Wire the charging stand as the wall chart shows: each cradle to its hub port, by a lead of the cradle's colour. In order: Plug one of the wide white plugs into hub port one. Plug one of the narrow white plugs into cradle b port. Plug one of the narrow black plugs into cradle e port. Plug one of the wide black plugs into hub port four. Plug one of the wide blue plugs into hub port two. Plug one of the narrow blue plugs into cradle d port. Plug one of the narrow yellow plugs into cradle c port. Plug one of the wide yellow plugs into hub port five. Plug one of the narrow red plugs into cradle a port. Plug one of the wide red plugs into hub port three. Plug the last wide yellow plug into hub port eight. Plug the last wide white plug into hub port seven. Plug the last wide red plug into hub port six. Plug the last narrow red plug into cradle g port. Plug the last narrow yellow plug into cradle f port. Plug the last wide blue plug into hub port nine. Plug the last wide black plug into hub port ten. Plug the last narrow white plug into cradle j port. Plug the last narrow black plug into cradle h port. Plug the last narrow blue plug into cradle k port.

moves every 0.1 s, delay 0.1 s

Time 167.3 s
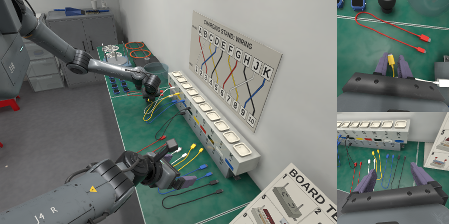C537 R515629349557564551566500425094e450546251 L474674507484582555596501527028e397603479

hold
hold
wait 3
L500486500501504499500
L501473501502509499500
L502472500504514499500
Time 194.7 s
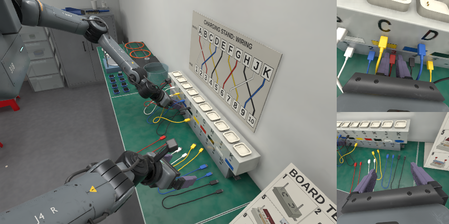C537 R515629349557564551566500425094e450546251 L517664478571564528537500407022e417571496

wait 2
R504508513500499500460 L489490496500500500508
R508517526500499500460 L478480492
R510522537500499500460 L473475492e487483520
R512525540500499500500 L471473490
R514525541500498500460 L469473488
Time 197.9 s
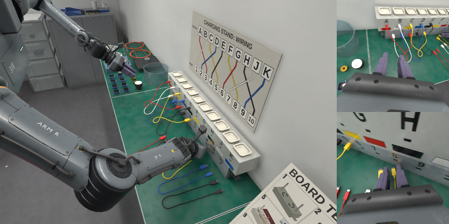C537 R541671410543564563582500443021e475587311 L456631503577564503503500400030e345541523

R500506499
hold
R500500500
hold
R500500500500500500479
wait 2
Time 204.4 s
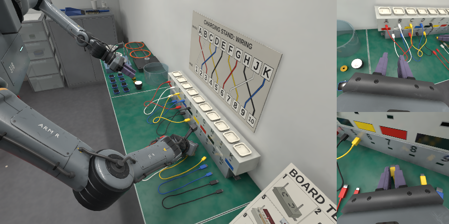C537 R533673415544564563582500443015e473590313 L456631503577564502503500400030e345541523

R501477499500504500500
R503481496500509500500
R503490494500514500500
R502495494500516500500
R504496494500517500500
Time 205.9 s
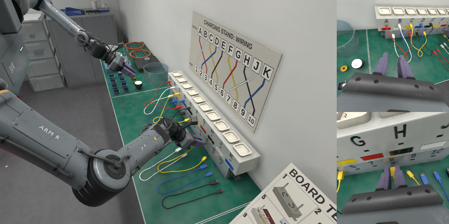C537 R540664410571564528537500407015e470594317 L456631503577564502503500400030e345541523

hold
R502501500
R504501500
R505500500
R505500501
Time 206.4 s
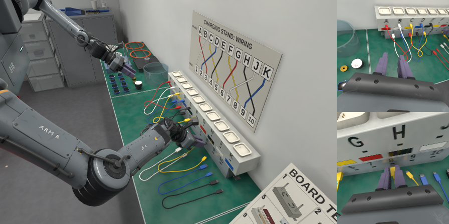C537 R541665409571564529537500407015e470594317 L456631503577564502503500400030e345541523

R507500503
R510500504499500501500
R513499505
R515499505
R512499504501500499500
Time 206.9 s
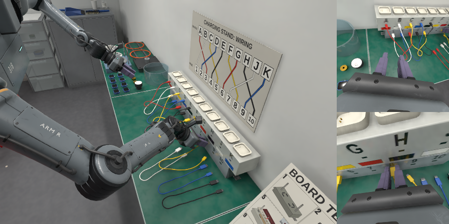C537 R544665411570566528537499407015e470593320 L456632503576564502503500400030e345541523

hold
R507498502
R503498500
R500498499
R499498499
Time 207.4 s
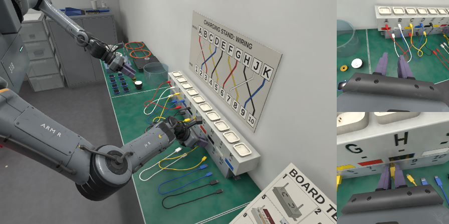C537 R544665411570565528537500407015e470593319 L456632503577564502503500400030e345541523

R498498499
hold
hold
R498499499500500500515
hold
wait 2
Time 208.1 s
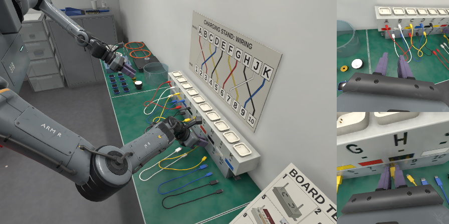C537 R544665411571565529537500407015e470593319 L456631503577564503503500400030e345541523

hold
hold
hold
hold
R489492496
R477484492
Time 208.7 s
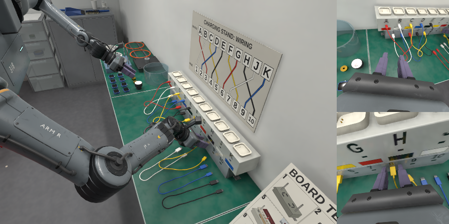C537 R543664410571565528537500407030e470593318 L456632503577564502503500400030e345541523

R469484488500498500500
R463488488500496499500
R458495489500493499500
R454502490500491500500
R453505489500490500500
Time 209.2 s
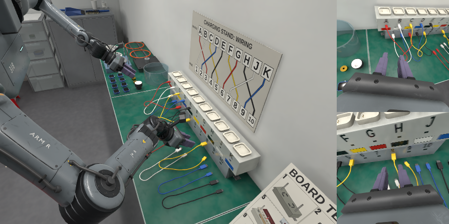C537 R525657404569564533543500410030e469591303 L456631503577564502503500400030e345541523

R455505490500490500500
R462504492500491500500
R471503494500494500500
R484502497500497500500
hold
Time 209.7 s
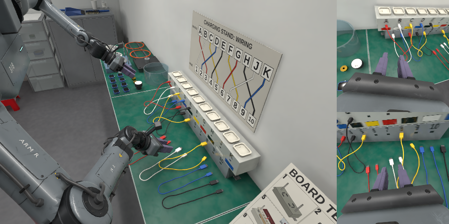C537 R503660399563564544557500418030e466589292 L456631503577564502503500400030e345541523

hold
R501500500
R502501501500499500495
R512504508500498500500
R523507516500497500500
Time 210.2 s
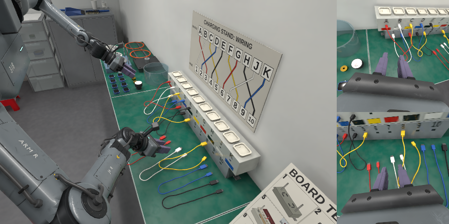C537 R502660399562564545558500419030e466589292 L456632503577564502503500400030e345541523

R528510521500496500500
R527514520500496501500
R519519514500497501500
R510522508500498500500
R503519503
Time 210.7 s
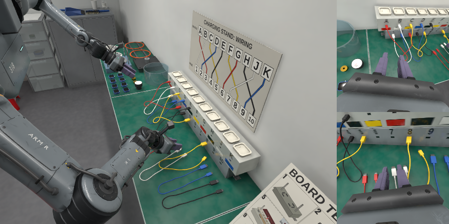C537 R515667408559565548563500423025e469591302 L456631503577564503503500400030e345541523

R501513500
R500507500
hold
hold
hold
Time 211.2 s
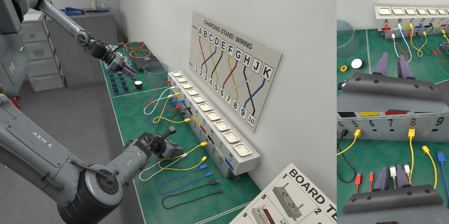C537 R516673409559565549564500423025e468593305 L456631503577564502503500400030e345541523

R500499499500500500475
hold
R501500500
hold
hold
hold
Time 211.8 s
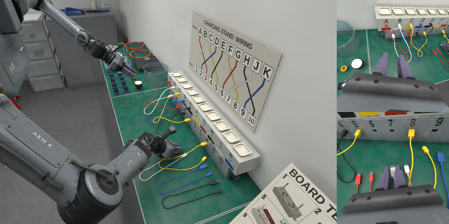C537 R516673409559565549564500423015e468593305 L456631503577564502503500400030e345541523

hold
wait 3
R501489501500501500500
R504479503500503500500
R514481510500507500500
R523488518500512500500
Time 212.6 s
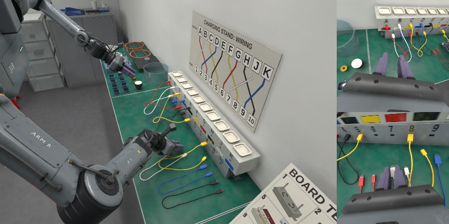C537 R517669410560564548562500422015e469592305 L456632503577564502503500400030e345541523

R527491522500515500500
R527492521500515500500
R522494516500512500500
R517497511500509500500
R514501508500505500500
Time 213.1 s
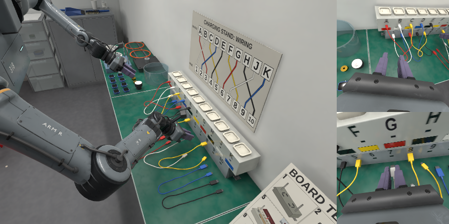C537 R530664420569565532542500409015e469595321 L456631503577564503503500400030e345541523

R512504506500502500500
R507503503
hold
hold
R502500500
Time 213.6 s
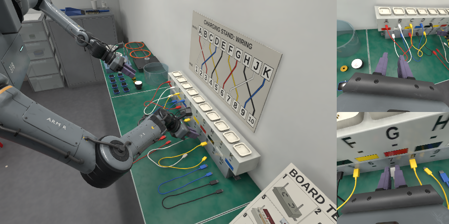C537 R535665423571565528537500407015e469595328 L456631503577564502503500400030e345541523

R505500501
R506500502
R506500502
R507500503
R511500504
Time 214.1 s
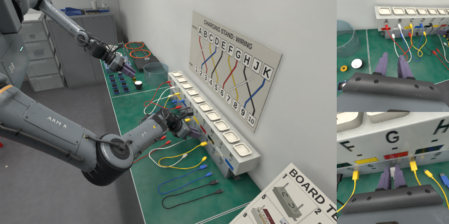C537 R537665423571565528537500407015e470594329 L456631503577564502503500400030e345541523

R514500505
R515499505
R513498504
hold
R508498503
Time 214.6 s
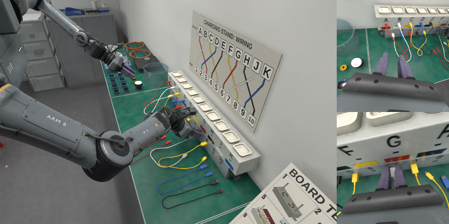C537 R539665424570566528537500407015e470594332 L455632502576565502503500400030e345541522

R504499501
R501499500
R500498500
R499498500
hold
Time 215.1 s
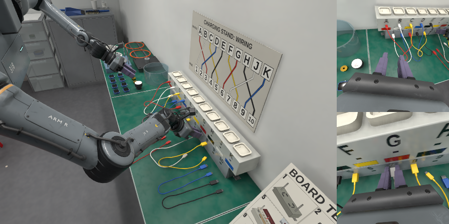C537 R539665424570565528537500407015e470594331 L456632503577564502503500400030e345541523

hold
R500499500500500499515
hold
hold
R499499499
hold
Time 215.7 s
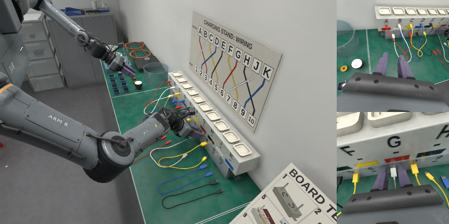C537 R539664424571564528537500407030e470594331 L456631503577564502503500400030e345541523

hold
hold
hold
R489492496
R477484492
R469482489500499500500
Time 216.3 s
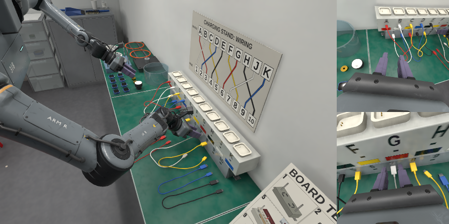C537 R535662423571564528537500407030e470594328 L456631503577564502503500400030e345541523

R464482491500498500500e498500474
R459483493500496500500e498499476
R455486495500495500500e500496478
R454487494500494500500e502494482
R454487495500494500500e504492485
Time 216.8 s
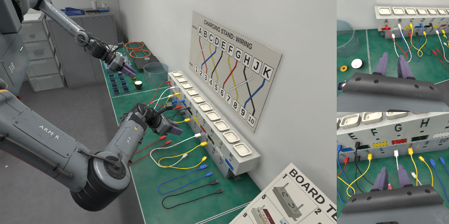C537 R513653418569564533544500410030e470593314 L456632503577564502503500400030e345541523

R454487495500494500500e507490491
R454487496500494500500e510487496
R453487496500494500500e514484504
R455488495500494499500e518481513
R462490496500495500500e519480519
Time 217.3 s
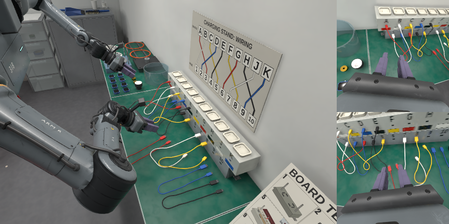C537 R487645415564564541554500416030e475586310 L456631503577564502503500400030e345541523

R472493497500496500500e517481522
R485496499
hold
hold
hold
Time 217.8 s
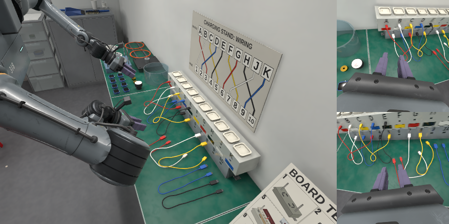C537 R477643413562564545558500419030e482579318 L456631503577564502503500400030e345541523

R511501508500499500476
R522503516500498500500
R529506518500498500500
R531507519500498500500
R528513516500497500500
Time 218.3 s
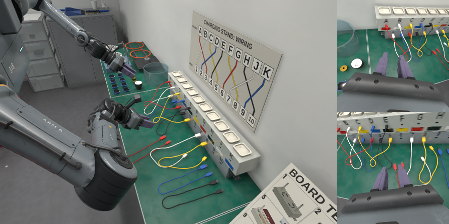C537 R486644420562564546560500420027e475587312 L456632503577564502503500400030e345541522

R522519513
R515525508
R510528505500499500500
R507529503500498500500
R506529502
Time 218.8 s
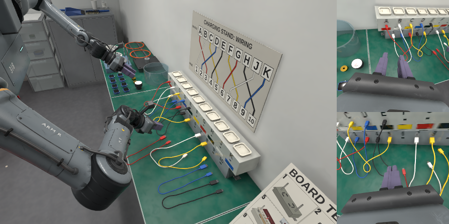C537 R496657426560564547562500422002e471592314 L456631503577564503503500400030e345541522

R506529502
R506526503500499500500
R502518504
R498510505500500500523
R498505503
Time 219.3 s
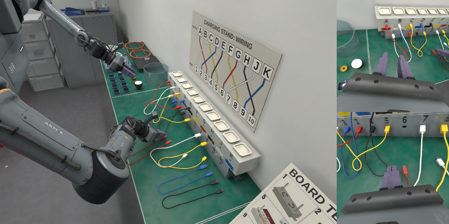C537 R498670427559564548563500423002e468596319 L456631503577564503503500400030e345541523

R499501501
hold
hold
hold
R500501500
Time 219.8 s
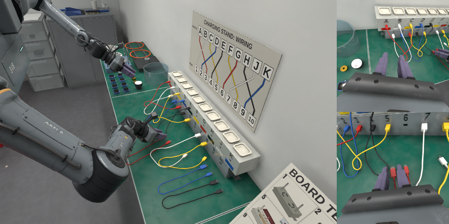C537 R497671428560564548563500422025e468596321 L456631503577564502503500400030e345541522

R500505500
R500508500
R500506500
hold
hold
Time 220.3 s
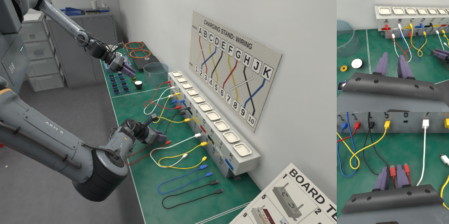C537 R497673428560564548563500422025e467597321 L456631503577564502503500400030e345541523

R500500500500499500475
hold
hold
hold
hold
hold
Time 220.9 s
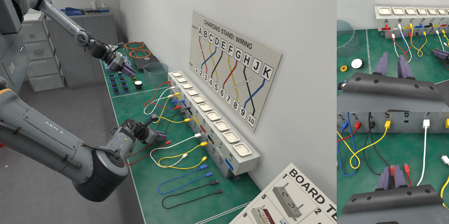C537 R497673428559564549564500423015e467597321 L456631503577564502503500400030e345541523

hold
hold
R494491495500501500500
R491482492
R508483497500505500500
R528488505500509500500
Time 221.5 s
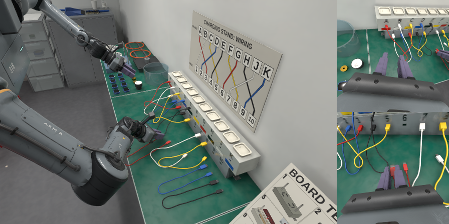C537 R496668426560564548562500422015e468596318 L456632503577564502503500400030e345541523

R540490512500511500500
R544492514500512500500
R544494513500512500500
R541495512500511500500
R532496510500508500500
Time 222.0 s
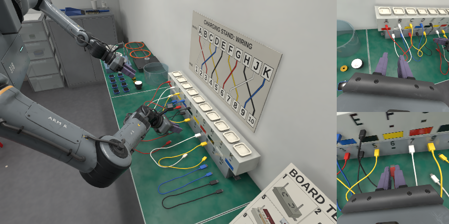C537 R518664432569564533544500410015e468596329 L456631503577564503503500400030e345541523

R523498507500506500500
R517502505
R513504504500501500500
R507503502
R502500501
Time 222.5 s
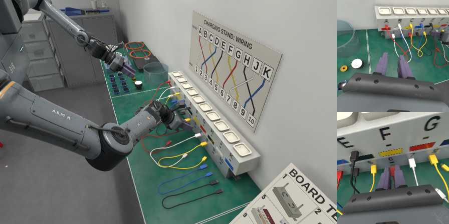C537 R529665436571564528537500407015e468595340 L456631503577564503503500400030e345541522

hold
hold
R502500501
R504500502
R504500502
R505500502
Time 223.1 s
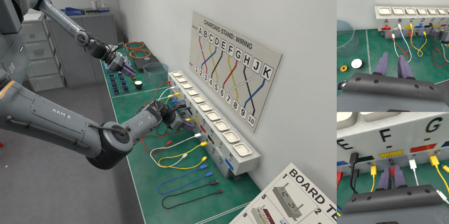C537 R530665437571564528537500407015e467595341 L456631503577564502503500400030e345541523

R508500502
R511499503
R513499504
R515499505
R512499504
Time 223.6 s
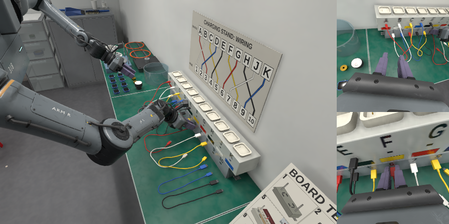C537 R533664438571565528537500407015e468594343 L456632503576564502503500400030e345541522

hold
R508498502e497503501
R503498500e496504497
R500498499e499501497
R499498499
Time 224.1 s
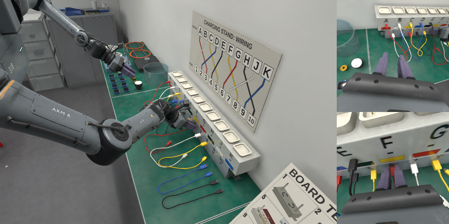C537 R533665438570565528537500407015e467595343 L456632503576564502503500400030e345541523

hold
hold
R499499499501501499515
hold
R499499499500500500500
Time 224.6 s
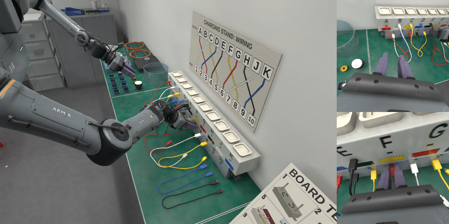C537 R533665438571564528536501407015e467595343 L456631503577564502503500400030e345541523

hold
hold
hold
hold
hold
R489491496
